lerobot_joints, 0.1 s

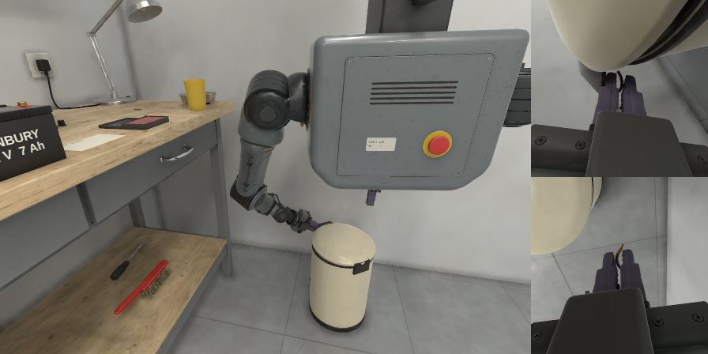R joints 87 22 -125 86 -52 -3 74, 499 -143 488, 6 2 -100, 99 -15 5, 9. L joints 23 17 -34 45 -50 10 -106, 494 73 353, 28 -81 -51, -2 53 -85, 9. Torso joints 130. Base. Camera -579 200 1052, 92 9 -39, 9 -100 -3
{"right_j1.pos": 87.3, "right_j2.pos": 21.8, "right_j3.pos": -124.7, "right_j4.pos": 86.5, "right_j5.pos": -51.8, "right_j6.pos": -3.0, "right_j7.pos": 74.1, "right_grip.pos": 9, "left_j1.pos": 22.6, "left_j2.pos": 16.7, "left_j3.pos": -33.6, "left_j4.pos": 44.9, "left_j5.pos": -50.1, "left_j6.pos": 10.2, "left_j7.pos": -106.0, "left_grip.pos": 9, "t1.pos": 130.3, "forward.pos": 0.0, "left.pos": 0.0, "turn_left.pos": 0.0}

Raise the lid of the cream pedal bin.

{"right_j1.pos": 87.3, "right_j2.pos": 21.8, "right_j3.pos": -124.7, "right_j4.pos": 86.3, "right_j5.pos": -51.8, "right_j6.pos": -2.9, "right_j7.pos": 74.0, "right_grip.pos": 8, "left_j1.pos": 19.6, "left_j2.pos": 20.3, "left_j3.pos": -31.5, "left_j4.pos": 57.2, "left_j5.pos": -52.8, "left_j6.pos": 8.8, "left_j7.pos": -106.1, "left_grip.pos": 8, "t1.pos": 130.8, "forward.pos": 0.0, "left.pos": -0.1, "turn_left.pos": 0.0}
